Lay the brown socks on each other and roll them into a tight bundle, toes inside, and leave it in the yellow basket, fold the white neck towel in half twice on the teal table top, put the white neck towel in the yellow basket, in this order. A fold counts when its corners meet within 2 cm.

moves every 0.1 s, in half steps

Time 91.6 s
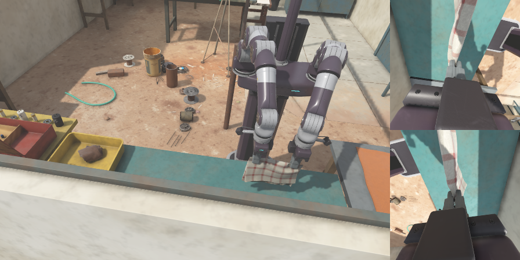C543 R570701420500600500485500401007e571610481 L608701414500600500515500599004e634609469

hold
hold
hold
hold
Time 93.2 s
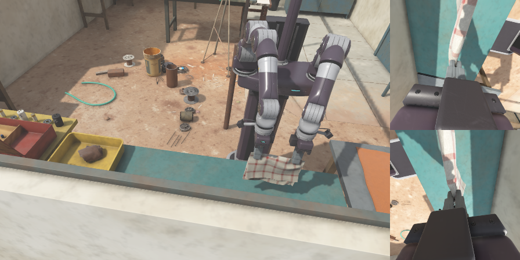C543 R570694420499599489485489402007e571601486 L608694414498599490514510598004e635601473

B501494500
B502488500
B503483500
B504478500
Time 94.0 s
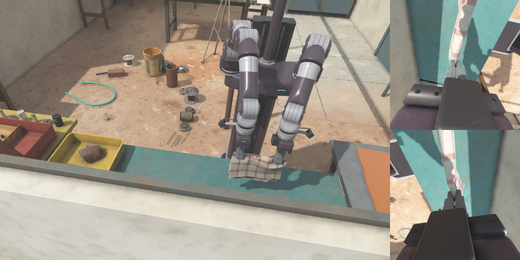C543 R550694420498599489485489402007e553601485 L588694414498599490515510598004e617601473

B507453500
B508449500
B508446499
B509442499
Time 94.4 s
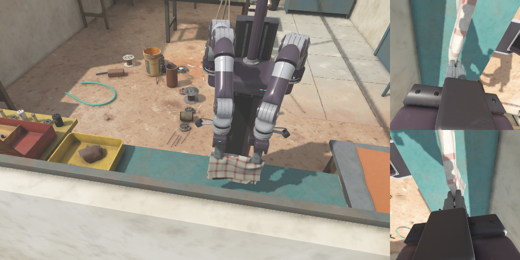C543 R527694420498599490485489402007e531601486 L565694414498599490515510598004e595601473

B510438500
B510436500
B511433499
B511431499
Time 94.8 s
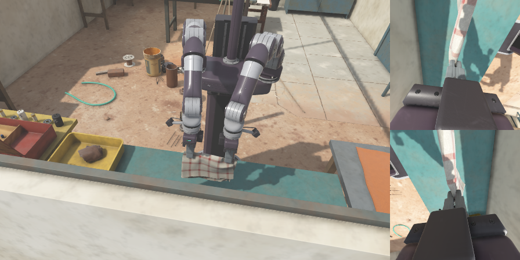C543 R498694420499599490485489402007e503601485 L536694414498599490515510598004e567601473

B511429499
B511427500
B512426500
B512426499
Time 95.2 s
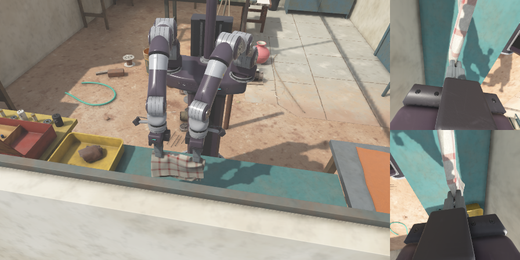C543 R466694420499599489485489402007e472601486 L504694414498599490515510598004e535601473

B512425499
B512424499
B511426499
B511427499
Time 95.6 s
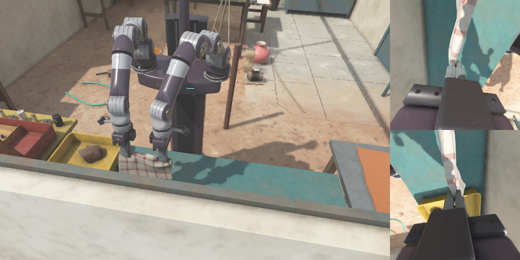C543 R433694420499599490484490402007e439601486 L471694414499599490515510598004e503601473

B512427500
B512429500
B511431499
B510434499
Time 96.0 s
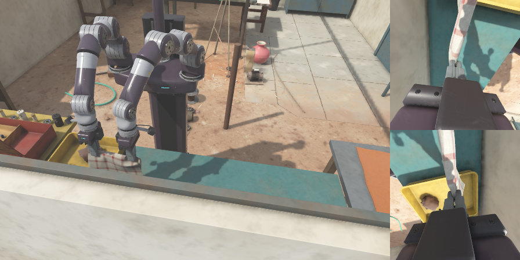C543 R402694420499599490484490402007e408601486 L440694414499599490515510598004e472601473

B510437500
B509440500
B509443499
B508446499
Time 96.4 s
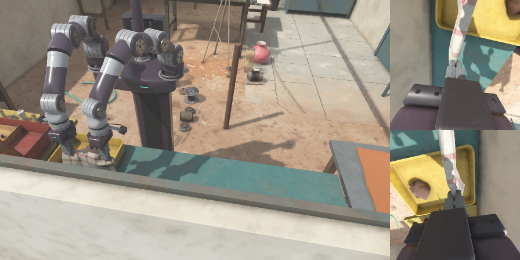C543 R377694421499599489484489402007e382601486 L415694414498599490516510598004e445601473

B508450500
B507455500
B507460499
B506464499
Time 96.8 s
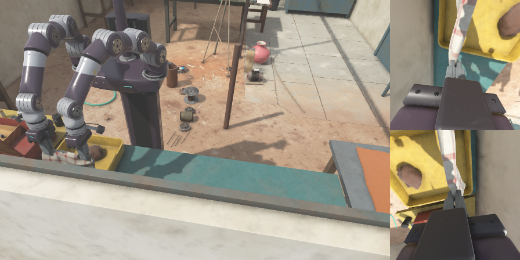C543 R357694421499599489484489402007e362601486 L395694414499599490516510598004e425601473

B505469500
B504474500
B503479500
B502485500
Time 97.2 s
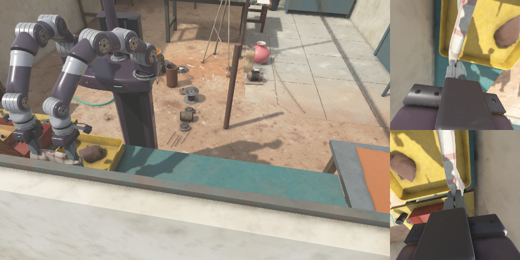C543 R347694421499599490484489402007e350601486 L385694415499599490516510598004e413601473

B502490500
hold
hold
hold
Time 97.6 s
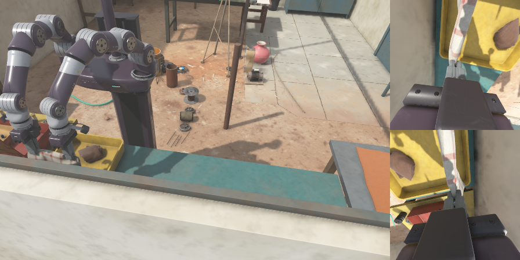C543 R345694421499599490484489402007e347601486 L383694414498599490516510598004e411601473

hold
hold
hold
hold
